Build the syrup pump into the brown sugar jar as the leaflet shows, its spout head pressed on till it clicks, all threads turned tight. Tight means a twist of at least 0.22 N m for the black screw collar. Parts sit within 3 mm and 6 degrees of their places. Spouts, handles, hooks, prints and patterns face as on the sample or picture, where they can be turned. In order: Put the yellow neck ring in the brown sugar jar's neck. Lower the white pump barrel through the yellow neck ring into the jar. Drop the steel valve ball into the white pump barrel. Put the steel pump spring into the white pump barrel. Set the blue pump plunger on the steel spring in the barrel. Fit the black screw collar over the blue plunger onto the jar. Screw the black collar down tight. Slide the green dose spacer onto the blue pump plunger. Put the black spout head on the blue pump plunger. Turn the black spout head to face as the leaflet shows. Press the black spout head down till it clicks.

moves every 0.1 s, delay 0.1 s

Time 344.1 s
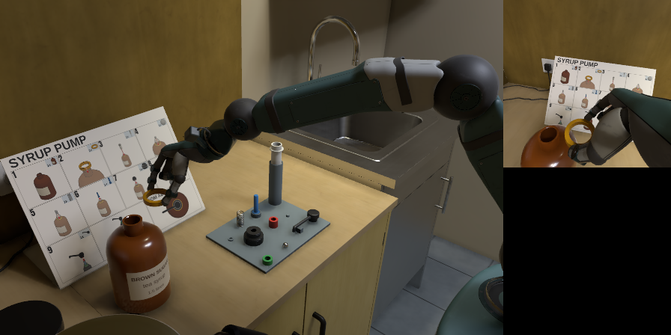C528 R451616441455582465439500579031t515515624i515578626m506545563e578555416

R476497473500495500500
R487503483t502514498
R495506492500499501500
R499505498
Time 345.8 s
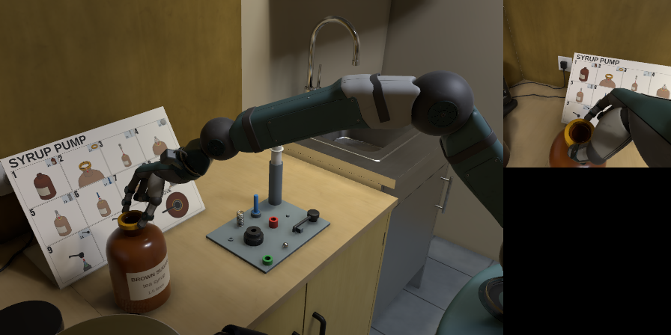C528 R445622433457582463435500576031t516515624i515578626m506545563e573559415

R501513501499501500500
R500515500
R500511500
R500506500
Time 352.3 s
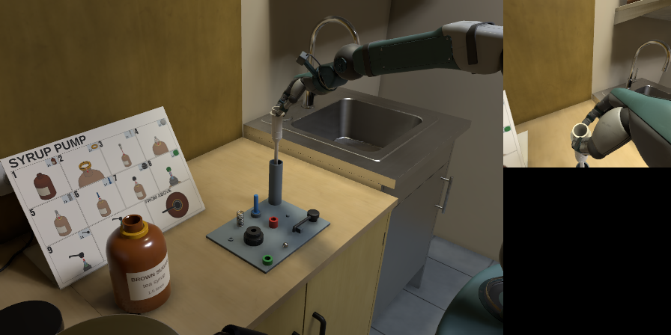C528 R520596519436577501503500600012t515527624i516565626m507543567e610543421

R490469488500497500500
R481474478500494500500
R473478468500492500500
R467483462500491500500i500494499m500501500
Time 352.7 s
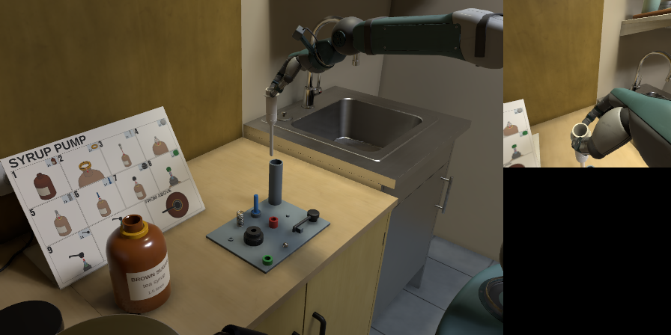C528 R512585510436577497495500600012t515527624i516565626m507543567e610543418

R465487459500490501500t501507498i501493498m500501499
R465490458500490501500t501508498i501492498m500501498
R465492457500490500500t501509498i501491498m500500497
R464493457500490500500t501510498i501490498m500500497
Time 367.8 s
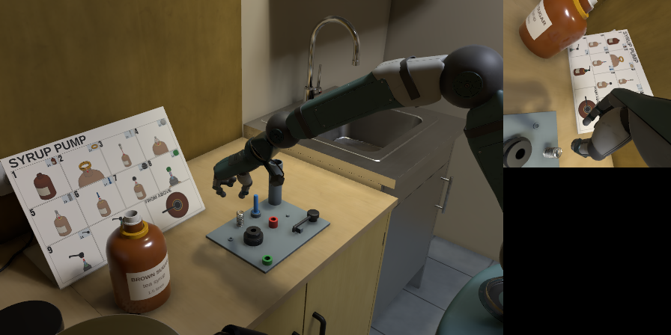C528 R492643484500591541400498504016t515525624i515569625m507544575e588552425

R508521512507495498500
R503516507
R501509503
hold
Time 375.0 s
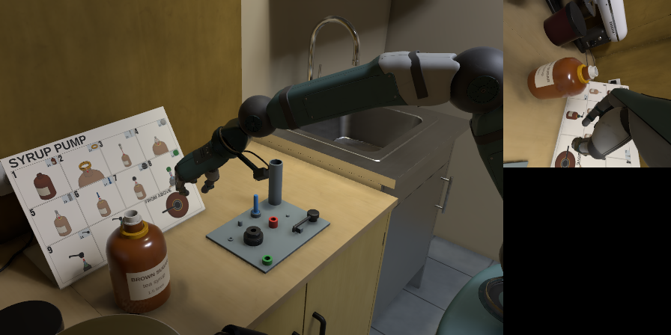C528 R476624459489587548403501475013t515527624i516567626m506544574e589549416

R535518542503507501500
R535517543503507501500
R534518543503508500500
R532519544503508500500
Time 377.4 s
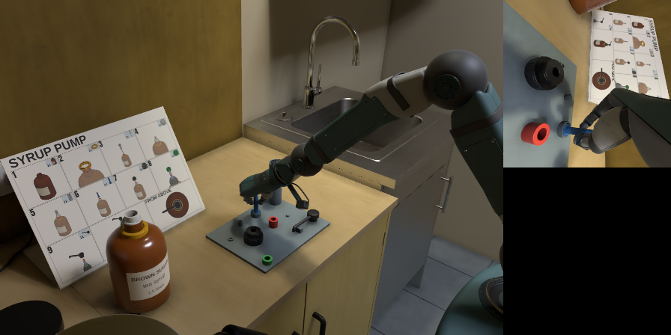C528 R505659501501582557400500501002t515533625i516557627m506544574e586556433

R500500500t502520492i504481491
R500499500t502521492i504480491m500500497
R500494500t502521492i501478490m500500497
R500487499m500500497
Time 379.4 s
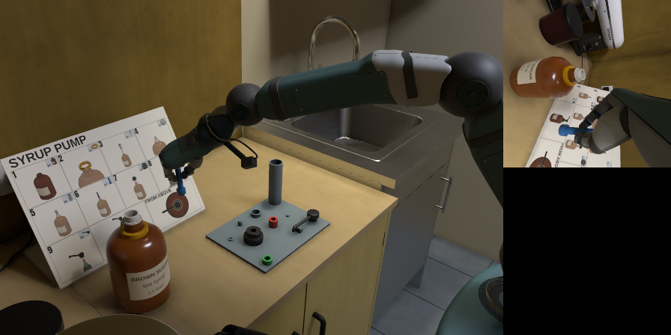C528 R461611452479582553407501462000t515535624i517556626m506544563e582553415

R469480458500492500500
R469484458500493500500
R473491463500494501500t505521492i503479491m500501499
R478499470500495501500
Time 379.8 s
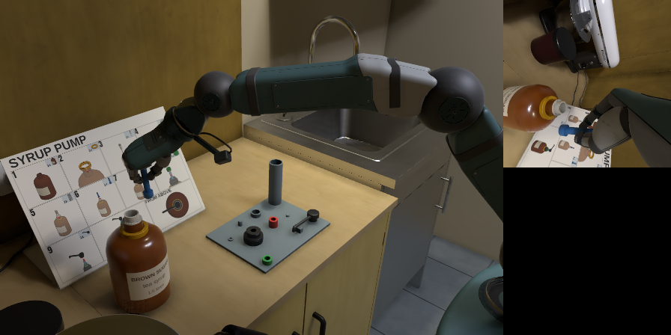C528 R449605438474582551411501454000t515535624i517556626m506544563e575557413

R487506481
R494509491t503518494i503482493
R498507497t502512496i502488496
R500502499500500500500t502510497i502490496
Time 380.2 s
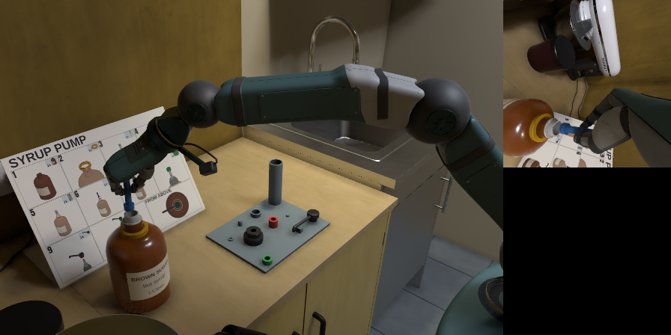C528 R444607431472582550413500450000t517535624i516557626m506545562e570560411

Ri502489496
Rt501510497
Rt500511497i502488496
R500501501501499497500i502487496
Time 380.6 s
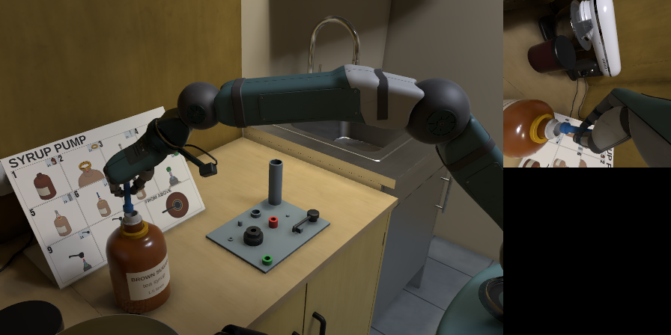C528 R444607431472582550413500450001t517535624i516557626m506545562e570560410

R500502502501498494500
R500505502501498495500t501512496i502486495
R500509501t501513496
R501512500500500499500
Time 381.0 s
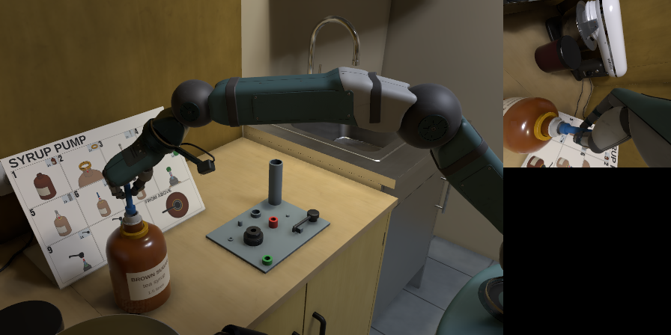C528 R444609431476583550414506449001t517535625i516557626m506545562e568563411

R500514500i503486495
R500515500t501515495i503484494
R500514500t501517494i503482493
R500510500t502519493i503480492
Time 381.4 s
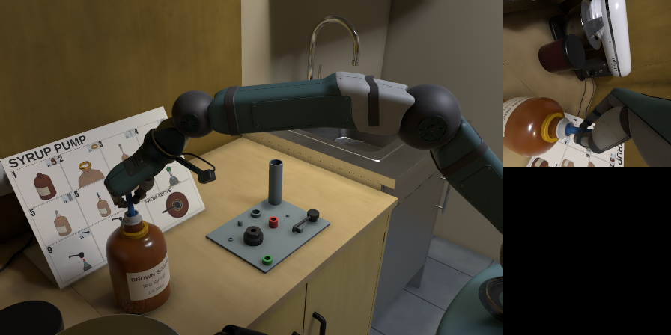C528 R444614431476583550414507449000t516535624i516556626m506545562e567563411

Rt503521492i504478491
Ri503478490
Rt502521492
hold
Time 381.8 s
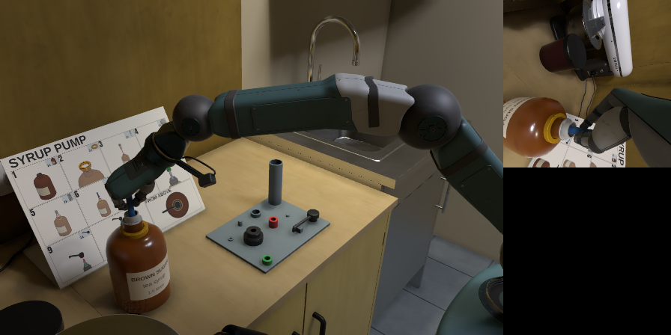C528 R444615431476583550414506449000t516535624i516556626m506545562e567563411

hold
hold
hold
hold
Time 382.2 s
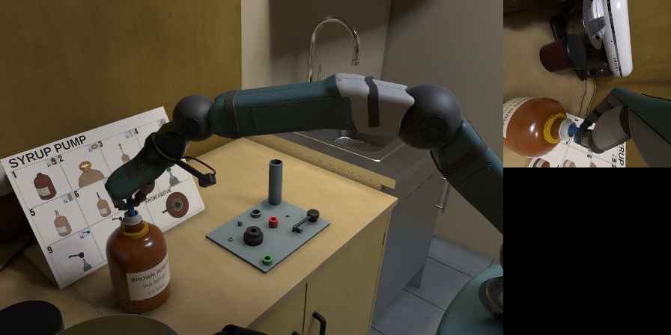C528 R444615431476583550414506449000t516535624i516556626m506545562e567563411

R500503501t503519493i504480492
Rt501509497i501491497
R500502501t500499500i500501500
R500500500t500497500i500502500
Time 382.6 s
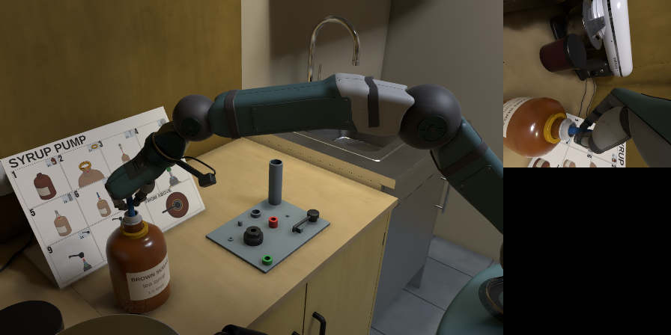C528 R444615431476583550414507449002t516534624i516557626m506545562e567563411

R501495499t500496500i499504500
R502487496500499500500t500491500i499510499m500500502
R503477493t500493500m500499507
R504472492500499500500t500497500i500505500m500499505
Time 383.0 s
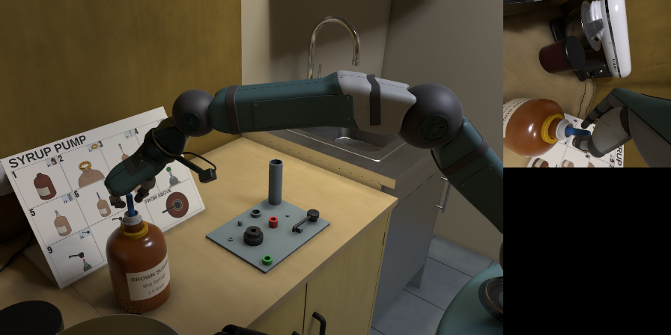C528 R445610430476583550415507448013t515527625i515566625m507544565e568562410

R505474493500499500500i500501500m500499507
R506479494t500501500m500500505
R509487497m500500505
R512494499
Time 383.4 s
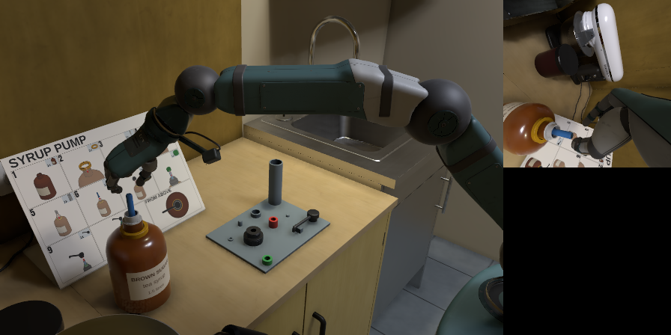C528 R447601427475583550415507447013t516527624i515567625m507543572e571559409

R509498500
hold
hold
hold
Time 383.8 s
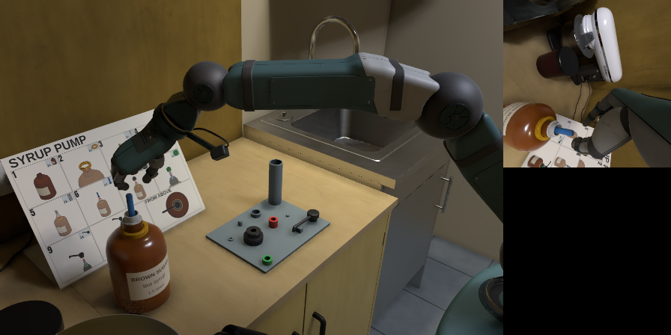C528 R450601427475583550415507447013t516527624i515567625m507543574e573558409

R500500501
Rt499496501i500505502m499500505
Rt499485502i501518502m499503521
Rt500471501i504529501m498523542
Rt500467498i508530497m499554544
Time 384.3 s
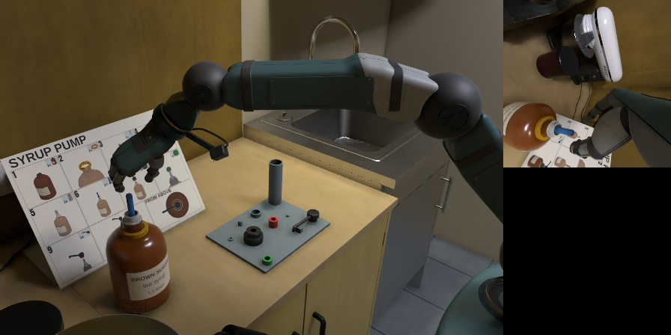C528 R450601427475583550415507447040t515512627i516586628m505548599e573558409

Rt501476496i506520496m500553527
Rt500488497i505509497m502539507
Rm502517500
hold
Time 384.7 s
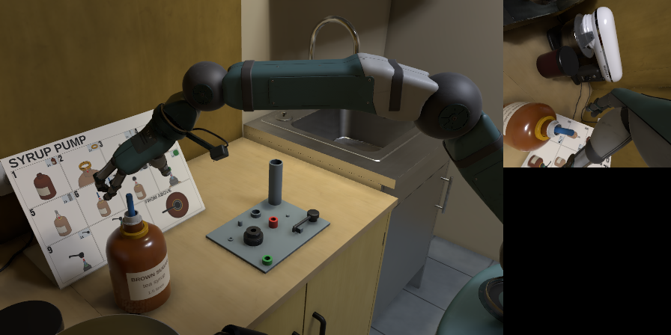C528 R450601427475583550415507447096t515489623i523601626m506602626e573558409

R501500500t500505502i500498500m501493500
R506501501499501500500t500511502i500491500m500489500
R513502503499502500500t500512501i500493499m500489500
R525506508499503500500t500511500i500495498m500489500
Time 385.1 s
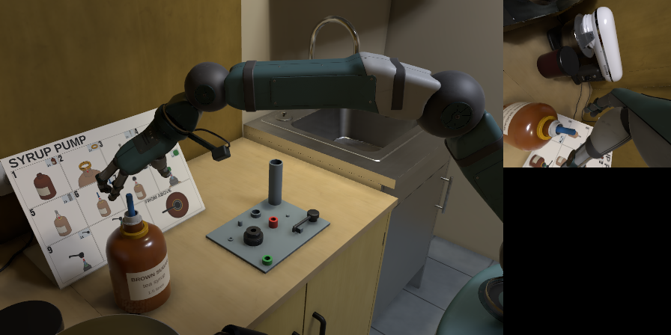C528 R452601428476584549415506448081t515497626i523592627m507595626e576556409

R534511513498504500500i500493499m500488500
R539517518498506500500t500506499i500496500m500495500
R539522522497508499500t500503500i500495500m500496500
R536526527497509499500t500504500i500496500
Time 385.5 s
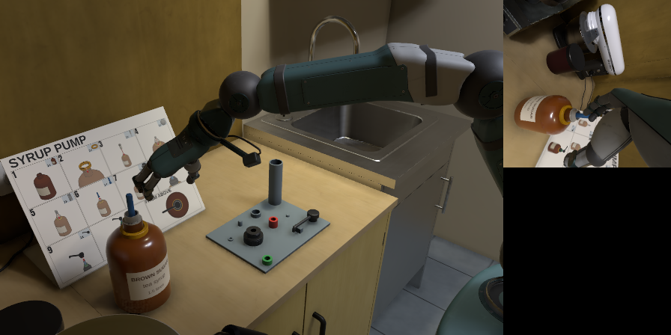C528 R468608434480585549411505456065t515506625i523587626m507586626e589548410

R531528531497510500500t500503500
R528531533497510500500t500503500
R526532534497510499500t500501500m500498500
R524533534497511499500t500508500i500495500m500495499
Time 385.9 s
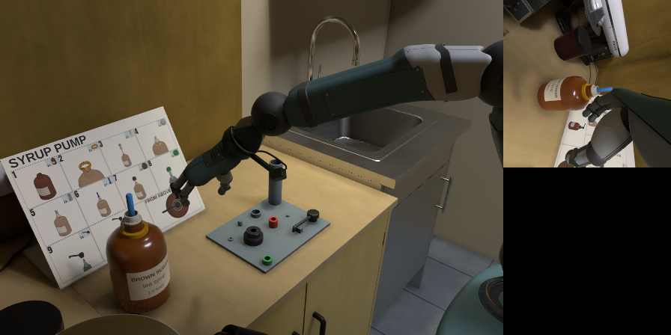C528 R479619445486587547406503467060t515509625i523583625m506584626e594546411

R524533534497511500500t500503500i500498500m500498500
R525533534497511500500t500500499i500501500m500502500
R527533533497511500500t500497500m500503500
R528534530498510500500t500498500
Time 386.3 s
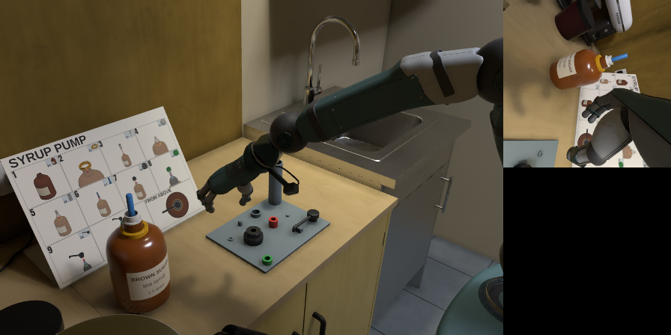C528 R491635460494589544401501484057t515511624i523583626m506583625e595546415

R528534528498510501500
R525534524498509501500
R519534519499507500500
R511527513
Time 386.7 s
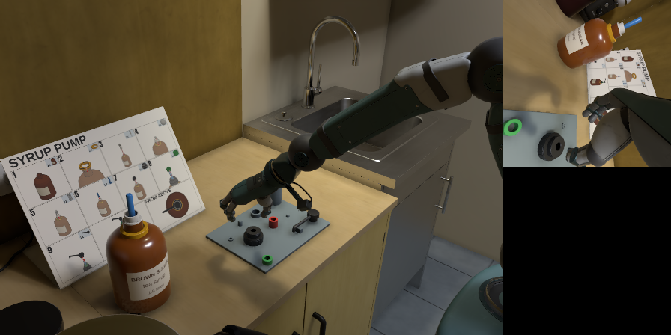C528 R502650470499591542400500497058t515510624i523583626m506583625e593548419

R504518508500502500500
R501508503
R500502501
hold
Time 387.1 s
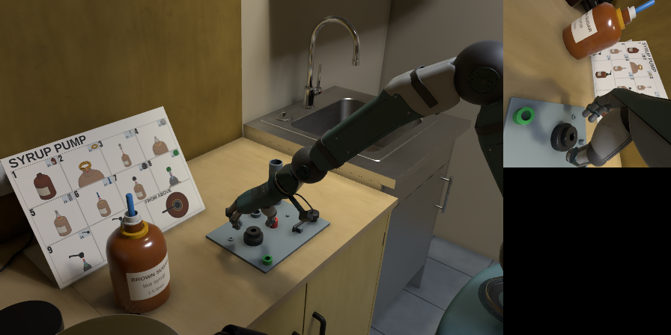C528 R503655472499591542400500499058t515510624i523583626m506583625e591549421

hold
R500506502
R500514504
R500521505500501500500
R500523506t500505500i500495500m500495500
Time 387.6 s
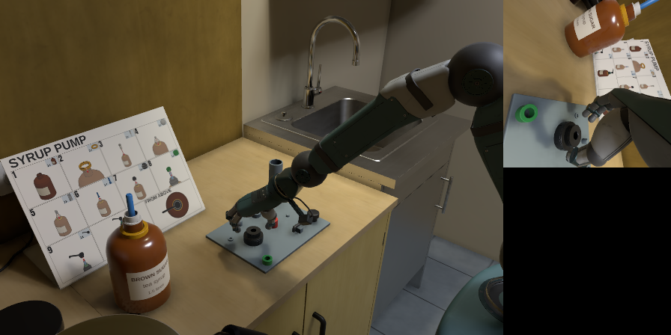C528 R503660473500591542400500499058t515510624i523583626m506584625e588551423

R500519505
R500512503t500505500i500495500m500495500
R500506501500500500500t500504500i500495500m500495500
Rt500504500i500495500m500495500
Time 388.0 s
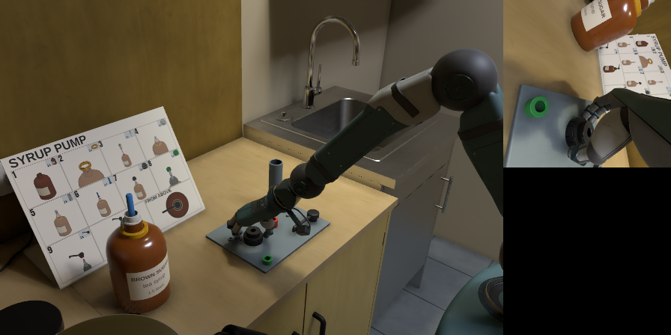C528 R503666474500591542400500500046t515516625i523577626m506577625e585553426

Rt500504500i500495500m500495500
Rt500501500i500499500m500499500
Rt501507499i500497499m500498499
Rt501513498i500495499m500496499
R500499500t501517497i500493499m500493498
R500493501i499492499
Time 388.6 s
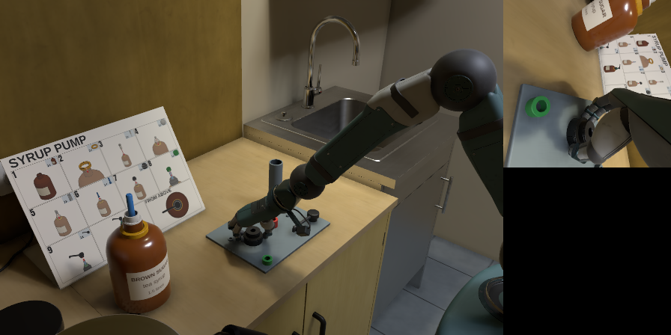C528 R503666474500591542400500500042t515518624i524574625m507575625e585553426

R499485500t501516497i499490498m500491498
R493475496500499500500
R485467491500497500500
R476462486500495500500
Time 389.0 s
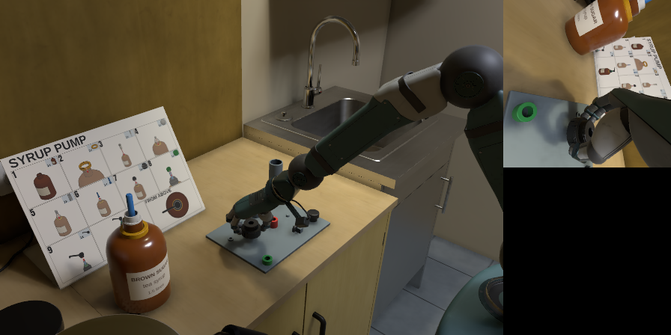C528 R499656473499591542400500498041t515518624i524574625m507574625e588551423

R470460481500494500500
R466460479500494500500
R466461477500494500500
R467462476500494500500
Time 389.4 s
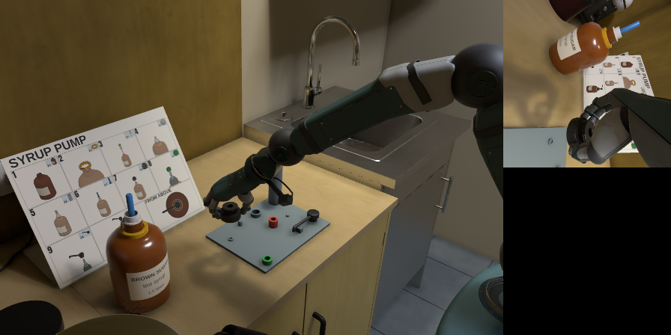C528 R486639465496591542401500489041t515518624i524574625m507574625e589550419

R468462475500494500500
R469460474500494500500
R470459473500494500500
R471459473500494500500
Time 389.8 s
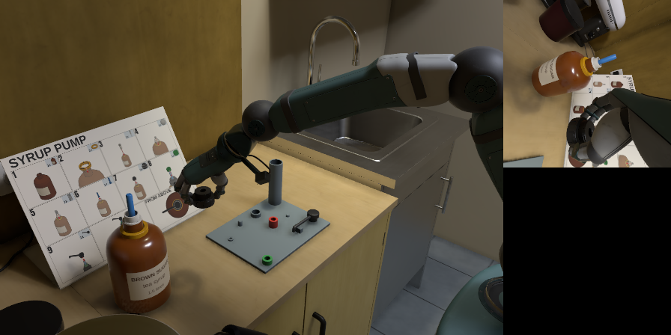C528 R474625456493591541402501481041t515518624i524574625m507574625e587550417

R471461473500494501500
R470462472500494501500
R469463470500494500500
R467467470500494500500
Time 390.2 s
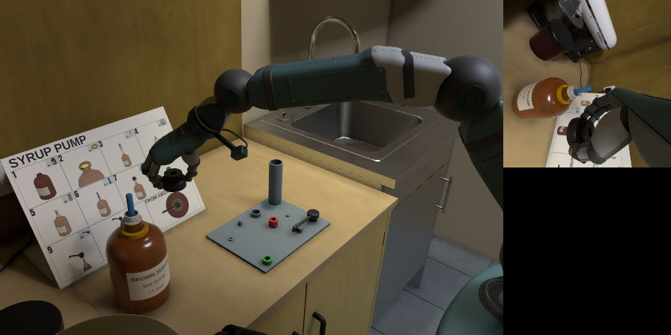C528 R460606443489591541404501471041t515518624i524573625m507574625e579554414

R465472470500494501500
R468481474500495501500
R473490479500496501500
R483499487
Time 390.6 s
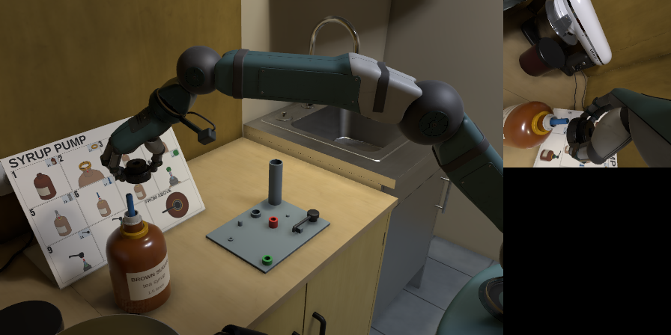C528 R446598432485591540407501464041t515518624i524573625m507574625e566564412

R493505494t502517497i499492499m499492498
R498504498
R500501500500500500500
R500500500
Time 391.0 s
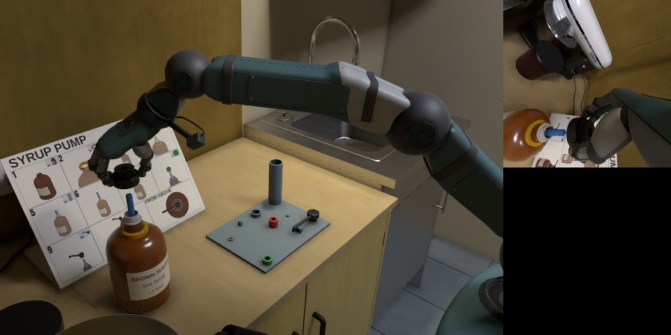C528 R444599431485591539407500464041t516518624i524574626m506574625e564566412

hold
R500500500
R500505500
R500511500
R501518501
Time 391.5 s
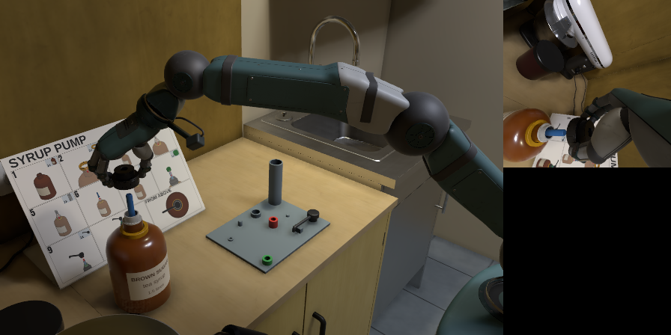C528 R444601431485591539407500464041t516518624i524574626m506574625e564566412

R501524501499501500500
R500525501
R500522501
R500515500
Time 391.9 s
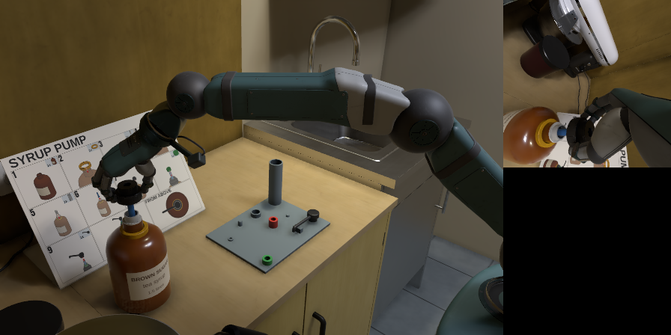C528 R444610431485591539406500465041t516518624i524574626m506574625e565565412

R501509500
hold
R500501500
hold
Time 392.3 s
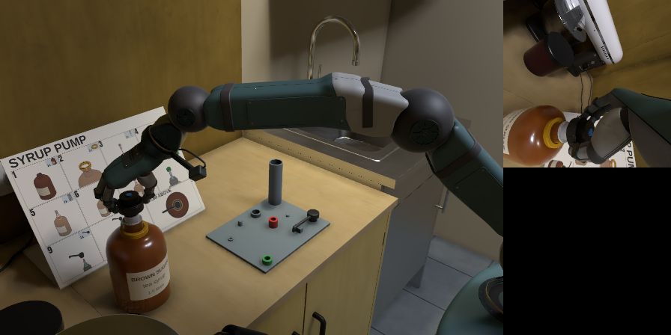C528 R444614431485591539406500465041t516518624i524574626m506574625e565565412

hold
R499505499501498497500
R498509499503496494500
R497513500503496494500
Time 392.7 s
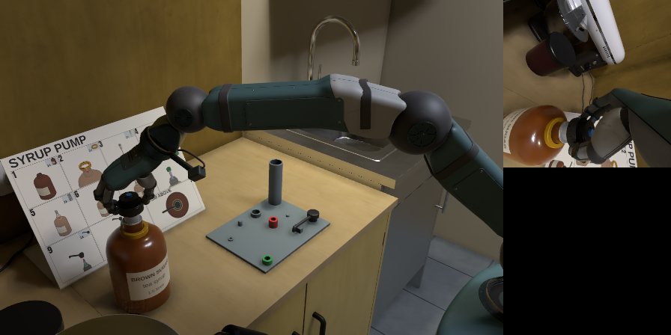C528 R444616431488591540408505462041t516518624i524574626m506574625e563567412

R498513500502497496500
R500510500
R500507500
R501505500
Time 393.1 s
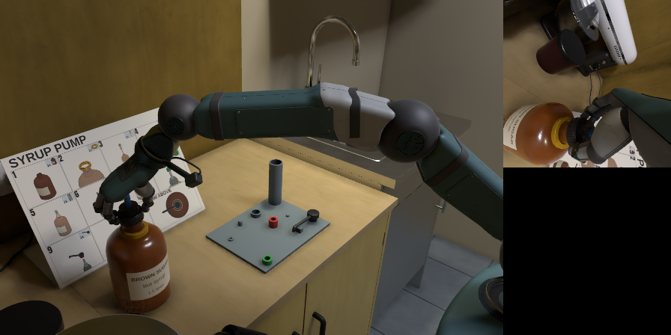C528 R443620431490591541409509460041t516518624i524574626m506574625e561569412

R502503500
R503501501499502501500
R503501501498503503500
R502501501498504505500
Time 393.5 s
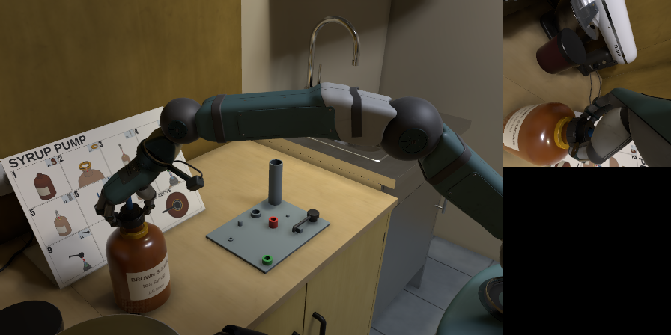C528 R444621431489591540408506461041t516518624i524574626m506574625e563567412

R501501501498504506500
hold
R500501500
R500501500500500500500
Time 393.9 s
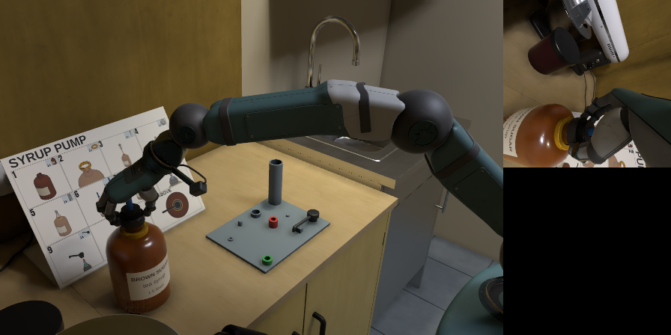C528 R444621431485591539407500464041t516518624i524574626m506574625e565565412

R500501500
hold
Rt500516497i498491498m501492498
R500501501499501499500
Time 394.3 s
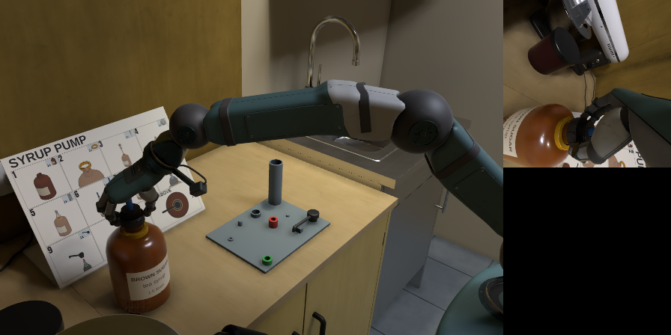C528 R444621431485591539407500464041t515518624i524574626m506574625e565565412

R499501502493508497500t500514498i499492499m500493498
R498500503485517496500i499493499m500494498
R497500505477528496500t502513498
R498500506472536497500t502513498i499494499
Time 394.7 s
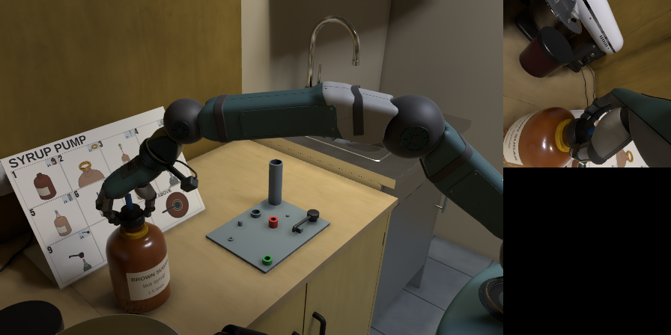C528 R444621431497597522401499487041t514517624i523573626m507574625e561569413

R499500506471540501500t503512498
R501501506471540505500m500495499
R502501505471540510500
R504502505471539514500
